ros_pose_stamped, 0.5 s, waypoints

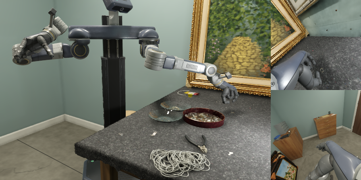R 452 -352 335, 74 20 -64, 26 -97 0, 96, tips 15 -12 123, 21 106 124, 4 106 125, -13 107 122, -28 104 102. L 385 595 54, 16 14 -98, 22 -97 -10, 13, tips 17 -27 106, 17 -66 108, 7 -43 74, -10 -40 66, -21 -39 59. Camera 1298 -120 392, -95 19 -24, 20 98 0
right_pose: {position: {x: 0.4522, y: -0.3520, z: 0.3345}, orientation: {x: -0.898, y: -0.118, z: -0.419, w: 0.055}}
right_gripper: {position: 0.0960}
right_thumb: {thumb_x: 0.0149, thumb_y: -0.0120, thumb_z: 0.1231}
right_index: {index_x: 0.0211, index_y: 0.1056, index_z: 0.1242}
right_middle: {middle_x: 0.0039, middle_y: 0.1063, middle_z: 0.1253}
right_ring: {ring_x: -0.0126, ring_y: 0.1067, ring_z: 0.1216}
right_little: {little_x: -0.0282, little_y: 0.1043, little_z: 0.1022}
left_pose: {position: {x: 0.3852, y: 0.5955, z: 0.0542}, orientation: {x: -0.989, y: -0.105, z: -0.087, w: 0.059}}
left_gripper: {position: 0.0127}
left_thumb: {thumb_x: 0.0175, thumb_y: -0.0272, thumb_z: 0.1064}
left_index: {index_x: 0.0174, index_y: -0.0663, index_z: 0.1079}
left_middle: {middle_x: 0.0066, middle_y: -0.0434, middle_z: 0.0738}
left_ring: {ring_x: -0.0100, ring_y: -0.0400, ring_z: 0.0662}
left_little: {little_x: -0.0211, little_y: -0.0392, little_z: 0.0594}

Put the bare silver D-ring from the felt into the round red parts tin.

right_pose: {position: {x: 0.4523, y: -0.3518, z: 0.3345}, orientation: {x: -0.898, y: -0.118, z: -0.420, w: 0.055}}
left_pose: {position: {x: 0.3926, y: 0.6108, z: -0.0066}, orientation: {x: -0.994, y: -0.104, z: -0.044, w: 0.006}}
left_gripper: {position: 0.0138}
left_thumb: {thumb_x: 0.0174, thumb_y: -0.0269, thumb_z: 0.1062}
left_index: {index_x: 0.0172, index_y: -0.0668, index_z: 0.1081}
left_middle: {middle_x: 0.0066, middle_y: -0.0436, middle_z: 0.0730}
left_ring: {ring_x: -0.0102, ring_y: -0.0404, ring_z: 0.0653}
left_little: {little_x: -0.0212, little_y: -0.0396, little_z: 0.0590}
